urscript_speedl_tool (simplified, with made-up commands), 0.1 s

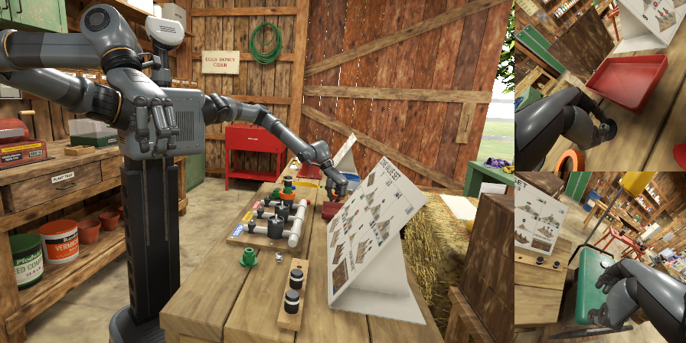R -179 95 516, 0 100 -1, 76 -1 -66, 39, tips 17 18 123, 26 75 124, 6 74 124, -13 40 67. L 344 409 1178, 0 100 0, -78 0 63, 0, tips 17 -34 123, 24 -58 125, 6 -44 73, -13 -40 65. Base. Camera 431, 1 25 97, 100 -4 0

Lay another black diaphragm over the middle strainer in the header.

right: speedl(in_tool([0.000, 0.000, 0.000, 0.00, 0.00, 0.00]), a=5)
right: rq_move(150)
right: set_thumb([0.000, 0.000, 0.000])
right: set_index([0.000, 0.000, 0.000])
right: set_middle([0.000, 0.000, 0.000])
right: set_ring([0.000, 0.000, 0.000])
left: speedl(in_tool([0.007, -0.002, -0.049, 0.00, 0.00, 0.00]), a=5)
left: rq_move(255)
left: set_thumb([0.000, 0.000, 0.000])
left: set_index([0.000, 0.000, 0.000])
left: set_middle([0.000, -0.001, -0.017])
left: set_ring([0.000, -0.001, -0.017])
set_base([0.000, 0.000, 0.00])
